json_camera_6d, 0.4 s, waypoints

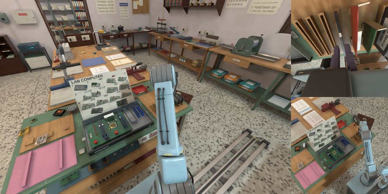R 155 29 910, 0 79 61, 86 -32 40, 13. Base. Camera 666, 0 -79 -62
{"arm": {"position": [0.155, 0.029, 0.910], "rotation": [-0.513, -0.526, 0.678, 0.858, -0.316, 0.405], "gripper": 0.013}, "base": [0.000, 0.000, 0.000]}

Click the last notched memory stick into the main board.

{"arm": {"position": [0.158, 0.061, 0.936], "rotation": [-0.513, -0.525, 0.679, 0.858, -0.316, 0.404], "gripper": 0.013}, "base": [0.000, 0.000, 0.000]}
